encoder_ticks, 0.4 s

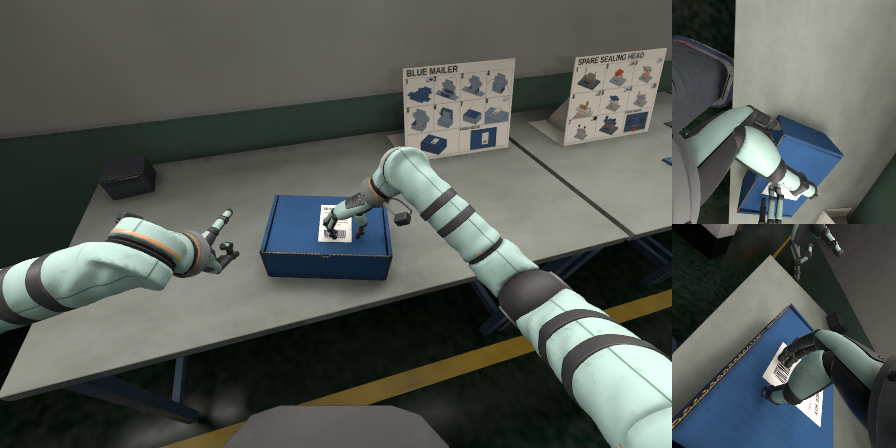R joints 52 21 -31 81 100 -98 -13, 497 -22 964, 0 1 -100, 4 100 1, 40, tips 13 13 104, 18 65 105, 3 66 105. L joints 37 66 -40 141 71 -95 -93, 428 197 1041, 93 -27 -26, 25 -7 97, 59, tips 13 10 103, 13 -87 104, 6 -36 62. Torso joints 315. Base. Head 0 45. Camera 103 2 1442, 66 0 -75, 0 -100 0
2634,2289,1693,2967,3185,934,1899,40,13,13,104,18,65,105,3,66,105,2470,2794,1593,3652,2851,964,987,59,13,10,103,13,-87,104,6,-36,62,315,0,0,2048,2048,2560

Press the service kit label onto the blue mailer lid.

2696,2260,1707,2824,3195,940,1820,39,13,13,104,18,65,105,3,66,106,2471,2794,1593,3654,2851,963,989,60,13,11,103,13,-89,104,6,-36,63,315,0,0,2048,2048,2561
